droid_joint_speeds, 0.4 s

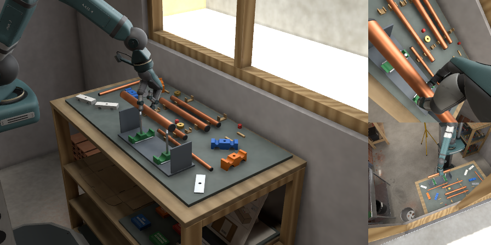R joints 40 22 106 37 -48, 425 -328 188, -43 -22 -87, 89 2 -45, 12, tips 16 28 124, 15 64 125, 7 45 63. Torso joints 611. Base. Camera -236 -1500 853, 50 72 -47, 82 -57 -1

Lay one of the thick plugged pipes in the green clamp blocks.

[0.00, 0.04, 0.01, -0.04, -0.01, 1.00, -0.003, -0.001, 0.000, 0.000, 0.000, 0.000, 0.000, 0.000, 0.000, 0.000, 0.000, 0.000, 0.000]
